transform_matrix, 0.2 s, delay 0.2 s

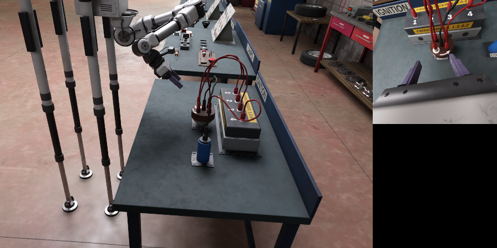R 528 -254 995, 72 12 -69, 17 -99 0, 70. Base. Camera 567 -1422 1502, 1 85 -53, 100 3 6
matrix: 0.678 0.165 0.716 0.528 0.110 -0.986 0.124 -0.254 0.726 -0.005 -0.687 0.995; gripper: 0.070
base: 0.000 0.000 0.000

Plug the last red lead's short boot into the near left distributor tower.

done
